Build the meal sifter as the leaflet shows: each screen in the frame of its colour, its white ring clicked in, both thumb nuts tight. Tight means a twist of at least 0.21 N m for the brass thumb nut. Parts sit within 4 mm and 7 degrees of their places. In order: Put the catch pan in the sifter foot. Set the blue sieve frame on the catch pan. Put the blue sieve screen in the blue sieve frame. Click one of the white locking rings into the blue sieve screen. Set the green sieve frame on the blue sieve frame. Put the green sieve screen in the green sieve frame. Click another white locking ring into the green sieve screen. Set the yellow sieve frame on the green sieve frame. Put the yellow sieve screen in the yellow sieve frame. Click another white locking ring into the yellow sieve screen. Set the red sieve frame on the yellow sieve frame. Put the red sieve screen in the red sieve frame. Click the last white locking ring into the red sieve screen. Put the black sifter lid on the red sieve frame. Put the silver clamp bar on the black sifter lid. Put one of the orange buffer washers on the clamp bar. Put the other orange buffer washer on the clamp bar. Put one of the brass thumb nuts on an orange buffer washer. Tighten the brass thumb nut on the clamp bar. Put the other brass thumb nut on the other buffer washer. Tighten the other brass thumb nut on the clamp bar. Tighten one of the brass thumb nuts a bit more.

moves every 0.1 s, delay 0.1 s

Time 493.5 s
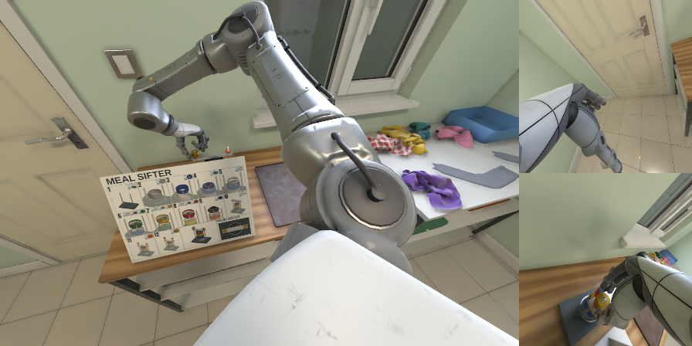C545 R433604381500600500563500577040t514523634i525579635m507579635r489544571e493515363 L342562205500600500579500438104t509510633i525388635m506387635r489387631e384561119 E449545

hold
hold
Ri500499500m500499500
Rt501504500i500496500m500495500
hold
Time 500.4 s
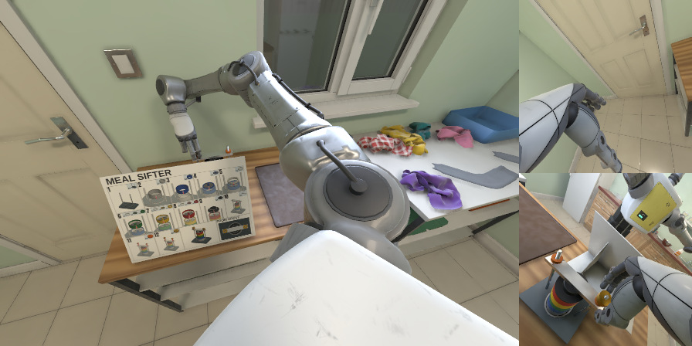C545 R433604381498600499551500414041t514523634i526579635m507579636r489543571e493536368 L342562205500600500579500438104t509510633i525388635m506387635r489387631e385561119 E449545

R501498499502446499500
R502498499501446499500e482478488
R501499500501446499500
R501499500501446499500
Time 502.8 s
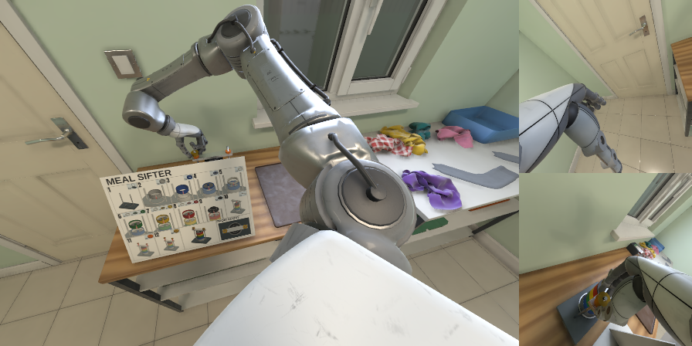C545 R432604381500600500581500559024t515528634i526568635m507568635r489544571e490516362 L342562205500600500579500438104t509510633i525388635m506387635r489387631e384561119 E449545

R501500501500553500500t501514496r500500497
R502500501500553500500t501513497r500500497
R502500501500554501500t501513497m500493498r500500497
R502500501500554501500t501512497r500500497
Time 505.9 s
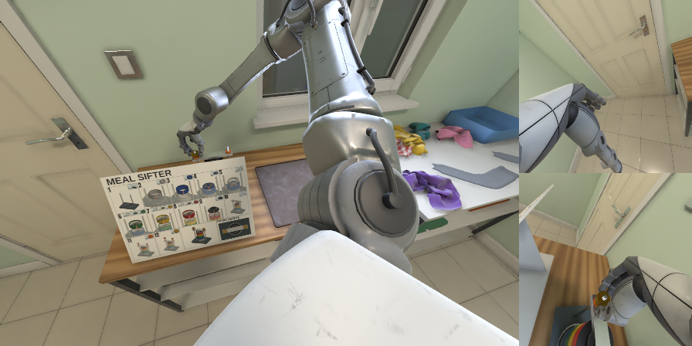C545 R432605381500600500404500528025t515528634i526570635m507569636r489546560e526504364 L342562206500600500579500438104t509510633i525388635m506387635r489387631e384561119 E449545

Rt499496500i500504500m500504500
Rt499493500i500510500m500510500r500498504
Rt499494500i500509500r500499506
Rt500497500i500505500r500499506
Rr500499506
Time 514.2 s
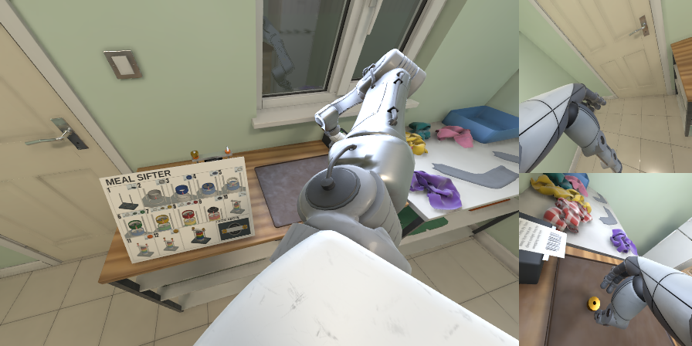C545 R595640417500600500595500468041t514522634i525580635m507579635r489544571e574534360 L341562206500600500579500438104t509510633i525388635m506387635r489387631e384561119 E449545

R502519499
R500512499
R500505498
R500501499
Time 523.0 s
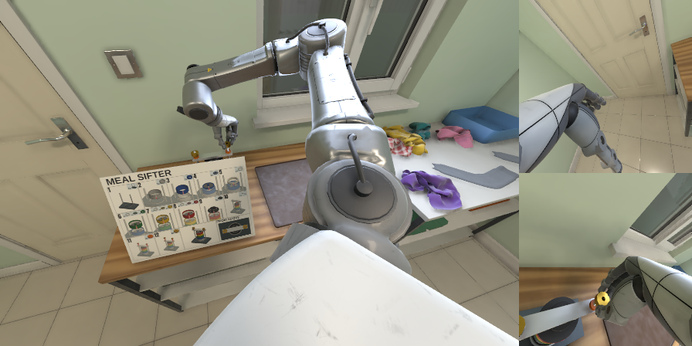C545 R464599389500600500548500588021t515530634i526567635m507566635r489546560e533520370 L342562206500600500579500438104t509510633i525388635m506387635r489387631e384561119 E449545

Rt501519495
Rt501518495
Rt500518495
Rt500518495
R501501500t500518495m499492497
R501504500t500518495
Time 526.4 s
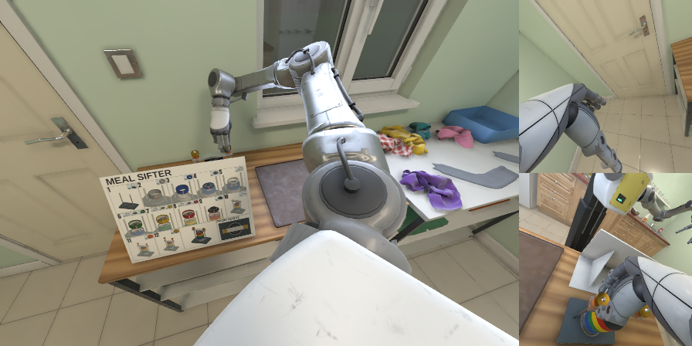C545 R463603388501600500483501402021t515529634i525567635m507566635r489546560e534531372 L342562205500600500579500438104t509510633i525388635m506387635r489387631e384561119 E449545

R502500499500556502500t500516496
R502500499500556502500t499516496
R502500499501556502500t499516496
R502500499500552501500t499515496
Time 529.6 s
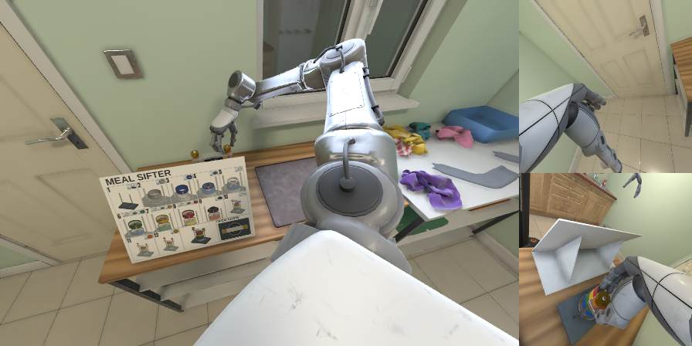C545 R463604388499600500438499421040t514523634i525578635m507579636r489543571e550530369 L341562206500600500579500438104t509510633i525388635m506387635r489387631e384561119 E449545

R501499499500446499500
R501499499501446498500
R500499499501446498500e450501502
R500499500501446498500
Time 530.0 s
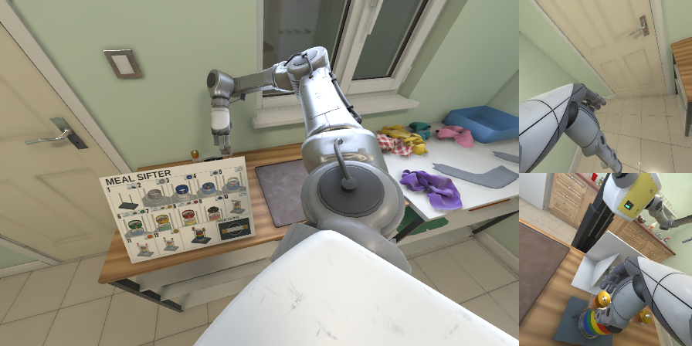C545 R463604388498600499513500401040t514523634i525578635m507579636r489543571e530534373 L342562205500600500579500438104t509510633i525388635m506387635r489387631e384561119 E449545

R501499500502446498500
R502499500502446498500
R501499500502446499500e478484495
R501499500502446499500
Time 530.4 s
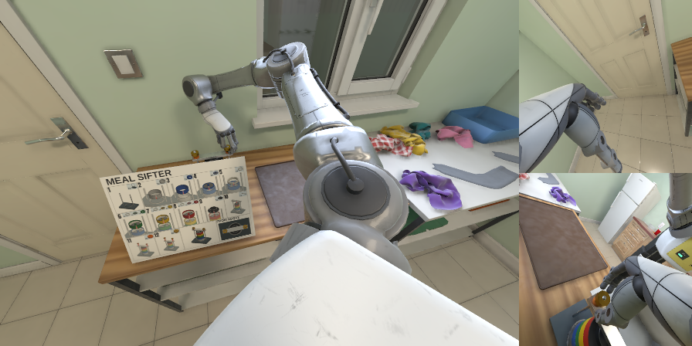C545 R463604388499600499580500439040t514523634i525578635m507579636r489543571e517532372 L342562205500600500579500438104t509510633i525388635m506387635r489387631e384561119 E449545

R501498500502446499500e491480495
R501498500502446499500
R502498501502445499500
R501499501502446500500
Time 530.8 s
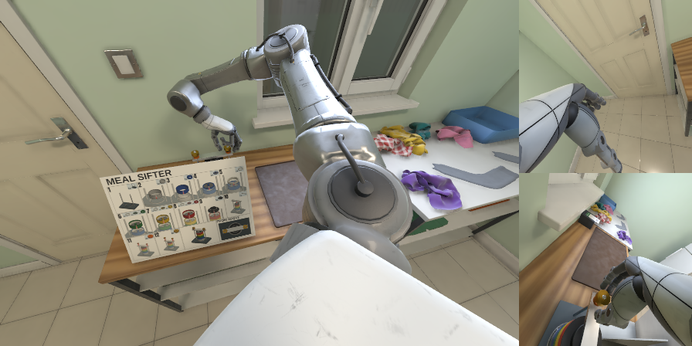C545 R463604388499600499599501514040t514523634i525578635m507579636r489543571e515524371 L342562205500600500579500438104t509510633i525388635m506387635r489387631e384561119 E449545

R501499501501446500500e521484497
R501498501501446500500
R501498501501446500500
R501499500501446501500
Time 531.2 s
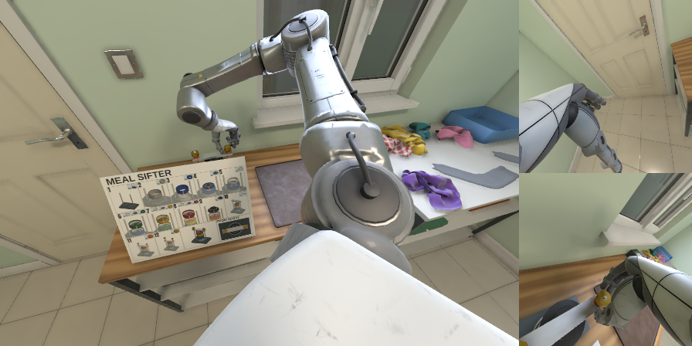C545 R463604388501600499560500580040t514523634i525578635m507579636r489543571e524517369 L342562205500600500579500438104t509510633i525388635m506387635r489387631e384561119 E449545

R501499500501445502500e547494493
R502498500500446502500
R502498500500446501500
R502499500500447501500
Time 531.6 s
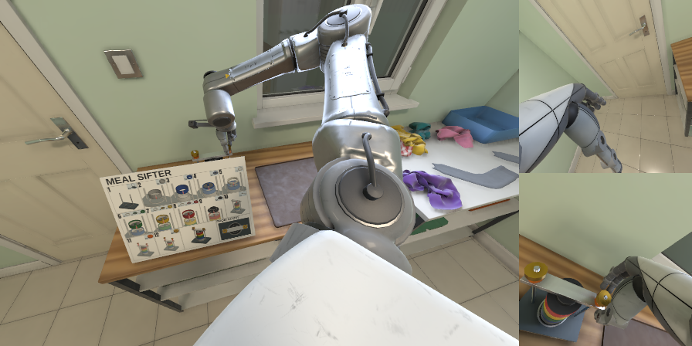C545 R463604388501600499485501599040t514523634i525578635m507579636r489543571e543515367 L342562206500600500579500438104t509510633i525388635m506387635r489387631e384561119 E449545

R501498501501462502500
R501498501501483503500
hold
hold
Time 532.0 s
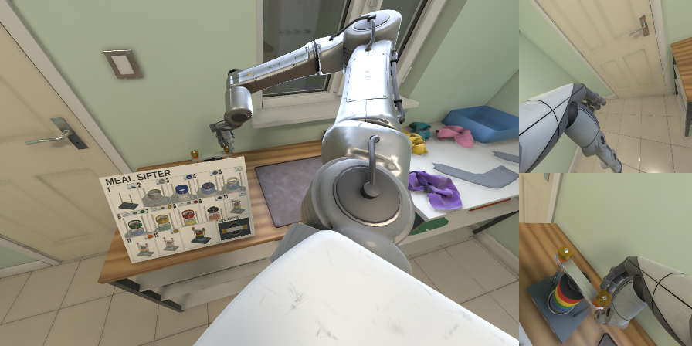C545 R463604388501600501443500582040t514523634i525578635m507579636r489543571e557517364 L341562206500600500579500438104t509510633i525388635m506387635r489387631e384561119 E449545

Rt500501500i500499500m500499500
Rt501504500i500496500m500495500
Rt501505500i500495500m500494500
R501499500t501505500i500495500m500494500
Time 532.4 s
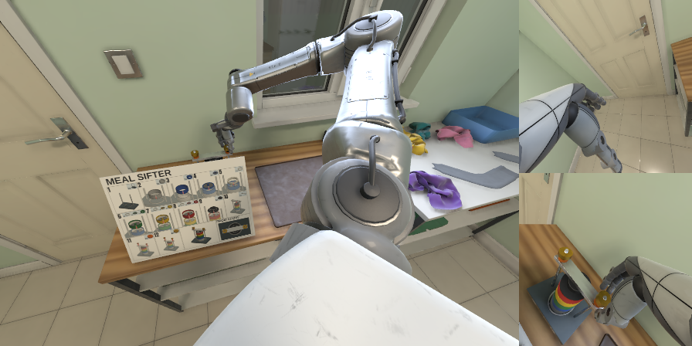C545 R463604388500600500444500583035t514525634i526576635m507576636r489543571e558517363 L342562206500600500579500438104t509510633i525388635m506387635r489387631e384561119 E449545

Rt501504500i500495500m500494500
Rt501504500i500495500m500494500
Rt501504500i500495500m500494500
Rt500499500i500495500m500494500
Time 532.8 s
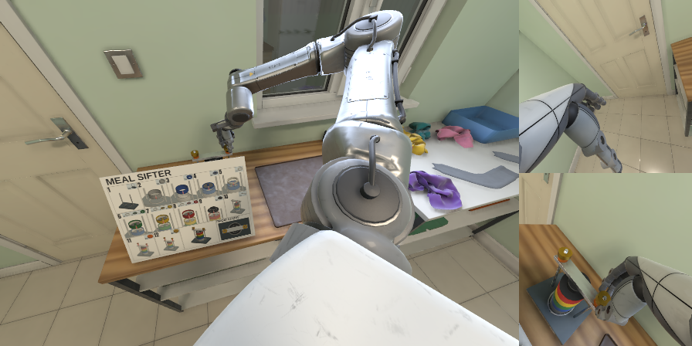C545 R463604388500600500444500583024t515529634i526570636m507569636r489543571e558517363 L342562206500600500579500438104t509510633i525388635m506387635r489387631e384561119 E449545

Rt500503499i500498499m500498498
Rt501509498i499497499m500496498r500500498
Rt501515496i499495498m499495497r500500497
R501499499499516500500t501514496i499494498m499494497r500500497
R501499499499539500500t501514496i499493498m499492497r500500497e464495510
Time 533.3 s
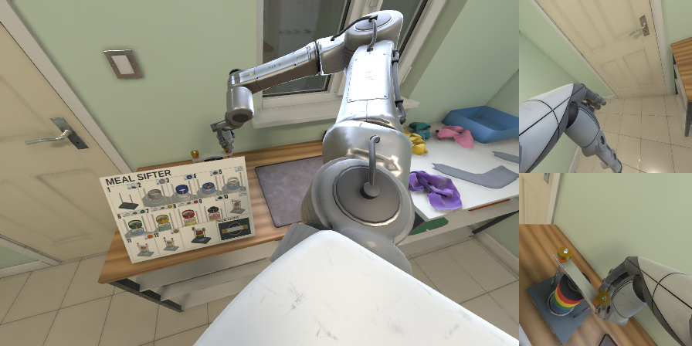C545 R463604388500600500446500584022t515531634i526569635m507568635r489544569e558517363 L342562206500600500579500438104t509510633i525388635m506387635r489387631e384561119 E449545

R500499499500553500500t501513497r500500497
R499499500501556499500t501512497i499492498m500493498r500500497e442496512
R500499500501557499500t501513497r500500497
R500499500500557499500t501514496i499494498m500495498r500501497
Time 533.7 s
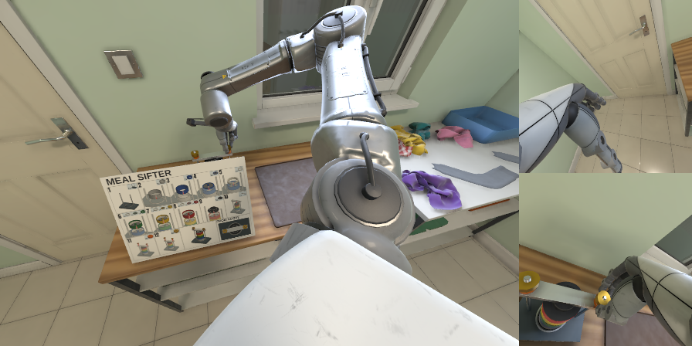C545 R464604389499600499517501598021t515530634i526568635m506567635r489544565e541516368 L342562206500600500579500438104t509510633i525388635m506387635r489387631e384561119 E449545

R500499500500557499500t501514496r500501497e448508505
R500499500500557498500t501514496r500501497
R500499500500557499500t501514496r500501498
R501500500500557499500t501514496
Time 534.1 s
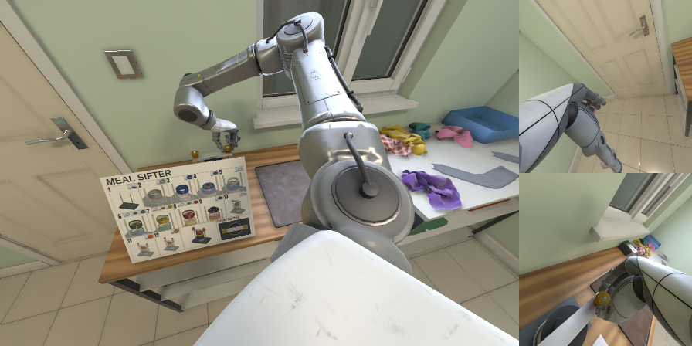C545 R464604388500600500584500554021t515531634i526568635m506567635r489545562e522519370 L342562206500600500579500438104t509510633i525388635m506387635r489387631e384561119 E449545

R501500501500557500500t501514497r500502499e479517502
R501499501500557500500t500514497
R502499501500557500500t500513497
R502500501500557500500t500513496i499493498
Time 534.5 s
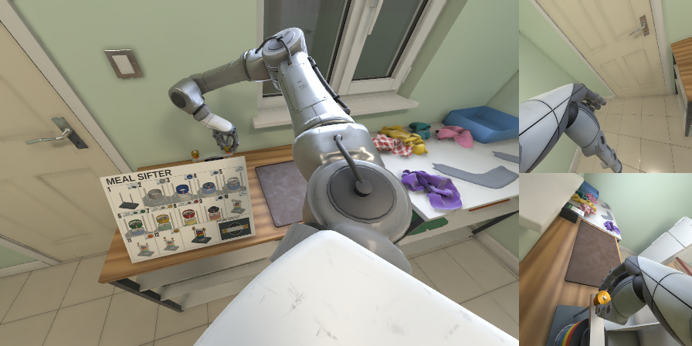C545 R463604388500600500597500474021t515531634i526569635m506567635r489547560e514525371 L342562205500600500579500438104t509510633i525388635m506387635r489387631e384561119 E449545

R502500501500557501500t500513496
R503500501500557501500t500513496
R503500501500558501500t500513496e528509503
R503500500499558501500t500513496
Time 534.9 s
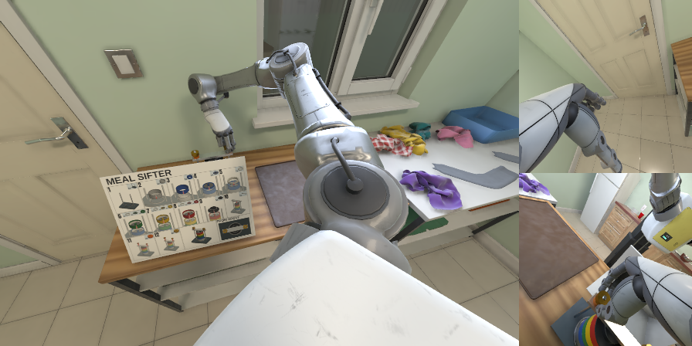C545 R463604388501600501546501411021t515531634i526569635m506567635r489547560e519532373 L342562205500600500579500438104t509510633i525388635m506387635r489387631e384561119 E449545

R503499500499557501500t500513496
R503499500500557501500t500514497
R503499500500557501500t500514497e551492492
R503499500500558502500t500514497
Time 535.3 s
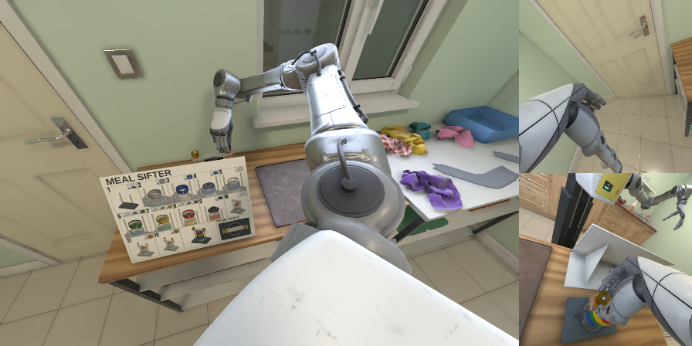C545 R463604388501600501465501406021t515530634i526568635m506567635r489547560e536532372 L342562205500600500579500438104t509510633i525388635m506387635r489387631e384561119 E449545

R503499499500558502500t500514496
R503500499500557502500t500514496
R503500499500554502500t500514496
R502499498500550501500t499513496e525483486
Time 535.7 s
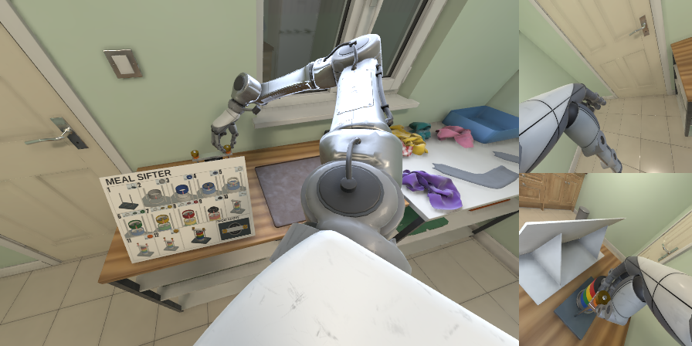C545 R463604388501600500407501462021t515531634i526569635m506567635r489547560e556527367 L342562205500600500579500438104t509510633i525388635m506387635r489387631e384561119 E449545

R502499498500543501500t499512497
R501499498500529501500t499512497
R501499498500516501500t499512497
R501500498500511501500t499513497
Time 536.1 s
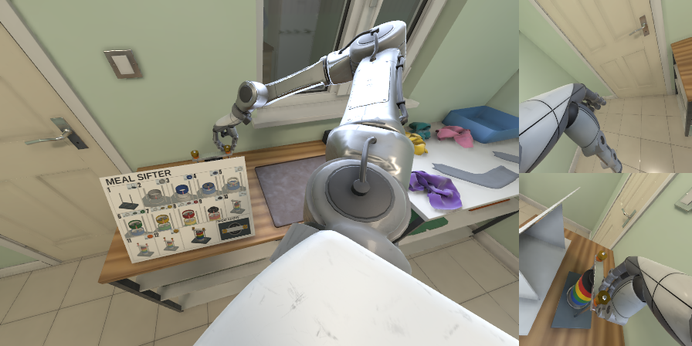C545 R463604388501600500401501514021t515531634i526569635m506567635r489547560e564522362 L342562206500600500579500438104t509510633i525388635m506387635r489387631e384561119 E449545

R501499498500510500500t499513496m501494498
R501499498500510500500t499513496e496491499
R499501497500510500500t499513497e489482499
R500500497500510500500t499513497e482472498
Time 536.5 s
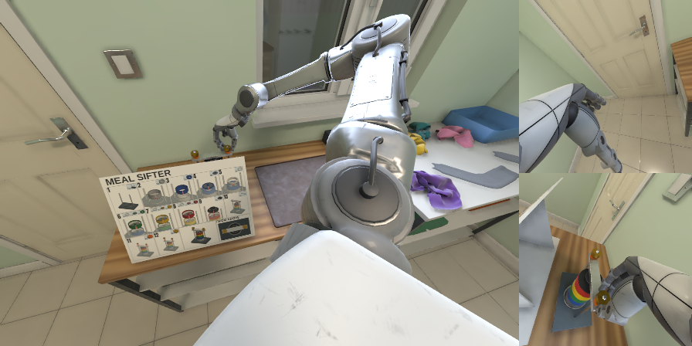C545 R463604388500600500404500529021t515531634i526569635m507568635r489547560e563519361 L342562206500600500579500438104t509510633i525388635m506387635r489387631e384561119 E449545

R501499498500507500500t499513496e484474497
R501499499500504500500t499514496
Rt499513496
Rt499513496
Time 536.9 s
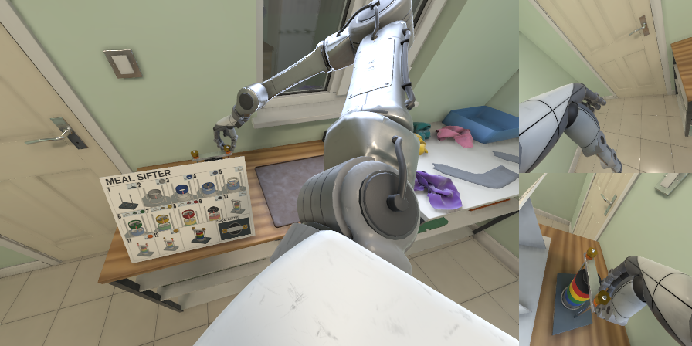C545 R463604389500600499407500537021t515531634i526568635m507567635r489547560e559511360 L342562206500600500579500438104t509510633i525388635m506387635r489387631e384561119 E449545

Rt499513496
Rt499513496
Rt499513497
Rt499513497
Rt499509498i499495499m500496499
Rt500503500i500499500m500499500
Rt500499500i500501500m500501500
hold
Ri500501500m500501500
Rt500499500i500501500m500501500
Rt500497500i500504500m500504500
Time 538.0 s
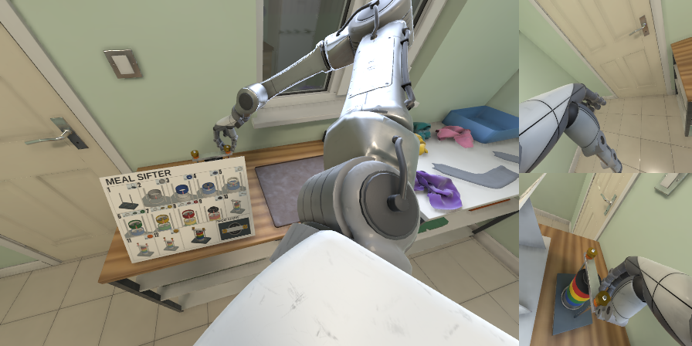C545 R463604388500600499407500537025t515529634i526570635m507569636r489547560e559510360 L342562206500600500579500438104t509510633i525388635m506387635r489387631e384561119 E449545

Rt499492500i500507500m500510500r500498504
Rt499493500i500507500m500510500r500497507
Rt499496500m500506500r500497507
Rt500501500r500499506
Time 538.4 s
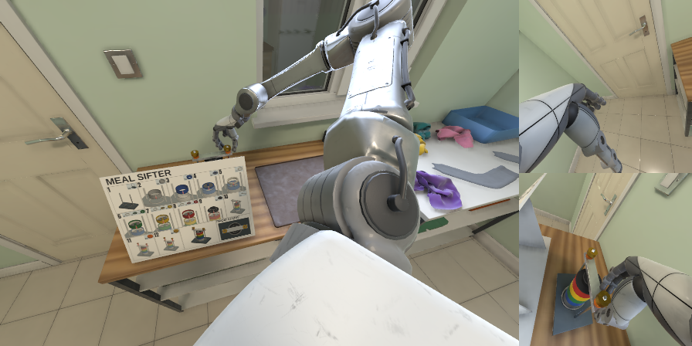C545 R463604388500600499407500537040t514522634i526577635m507579636r489544565e559510360 L341562206500600500579500438104t509510633i525388635m506387635r489387631e384561119 E449545

Rt500501500r500500504
R501499499500498500500r500500503
R501500499500486499500
R501499500500474500500i499501500
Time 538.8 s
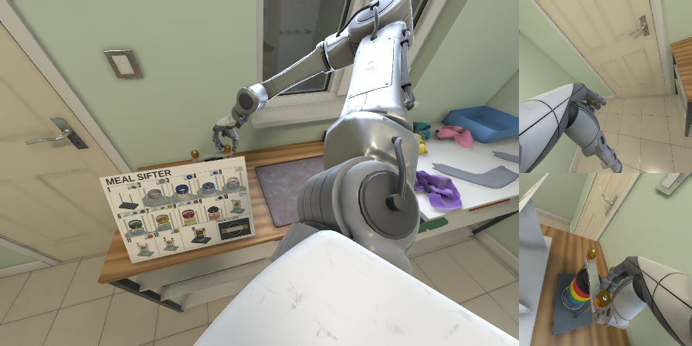C545 R463604388500600499406500534040t514523634i526578635m507579636r489544570e559511361 L342562206500600500579500438104t509510633i525388635m506387635r489387631e384561119 E449545

R502500500500468501500
R502499500500461501500
R501499499500453501500
R500499499500447501500
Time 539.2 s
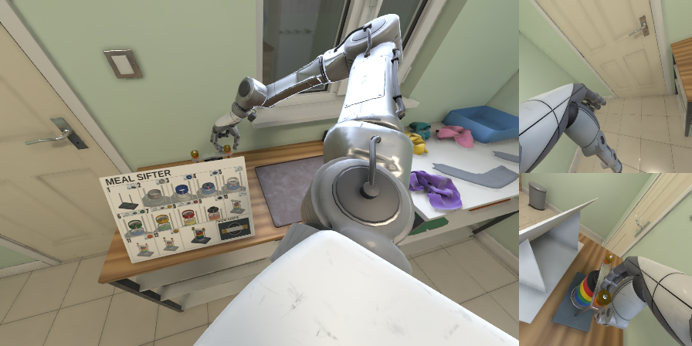C545 R463604388501600500402501483040t514523634i525579635m507579636r489543571e560519363 L341562206500600500579500438104t509510633i525388635m506387635r489387631e384561119 E449545

R499499499500445501500
R499499499500444501500
R500499499500445500500
R501500499500445499500e445507510
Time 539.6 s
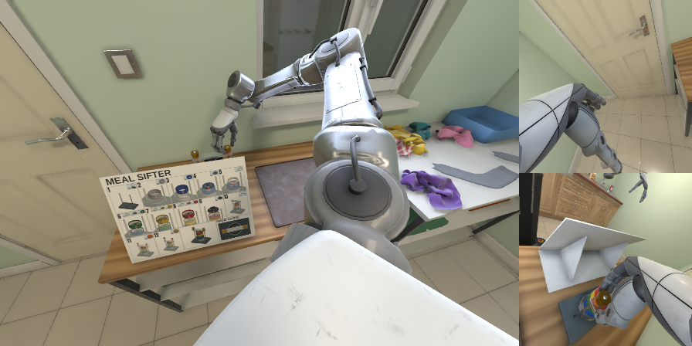C545 R463604388498600500444499417040t514523634i525579635m507579636r489543571e546525369 L342562206500600500579500438104t509510633i525388635m506387635r489387631e384561119 E449545

R501500499500444498500
R500499499501444498500
R499499499501444498500e450498499
R500498499501444498500
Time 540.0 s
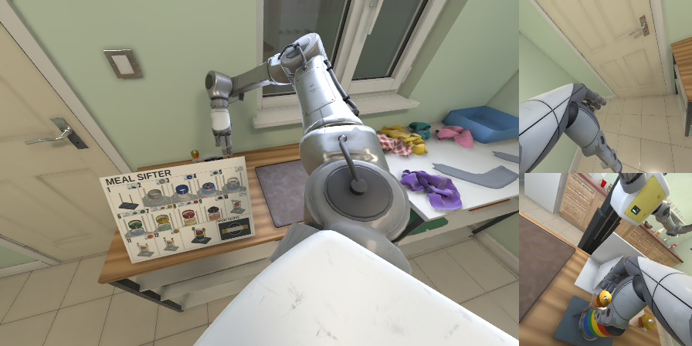C545 R464604388498600499522500402040t514523634i525579635m507579636r489543571e526528372 L342562205500600500579500438104t509510633i525388635m506387635r489387631e384561119 E449545

R501498499501444498500e464488494
R501498499501445499500
R501498499502444499500
R501498500502445499500
